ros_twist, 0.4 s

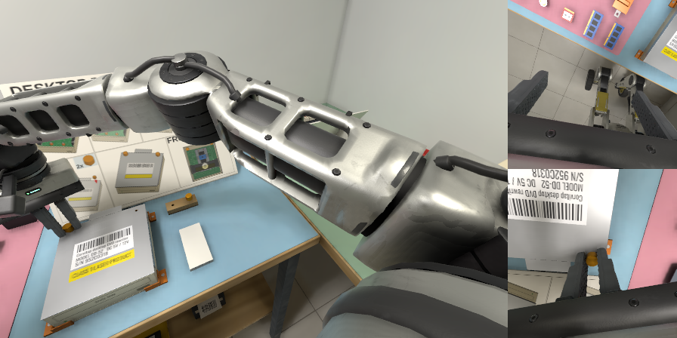R 529 52 56, 0 0 -100, -9 100 0, 14. L 371 253 256, 0 0 -100, 0 -100 0, 110. Head -40 38. Camera 106 -55 393, 60 -51 -62, -64 -77 0

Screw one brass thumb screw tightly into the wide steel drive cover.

right_twist: {linear: {x: 0.000, y: -0.001, z: 0.000}, angular: {x: -0.01, y: -0.01, z: -2.23}}
right_gripper: {position: 0.008}
left_twist: {linear: {x: 0.000, y: 0.000, z: 0.000}, angular: {x: 0.00, y: 0.00, z: 0.00}}
left_gripper: {position: 0.110}
head: {pan: 0.00, tilt: 0.00}
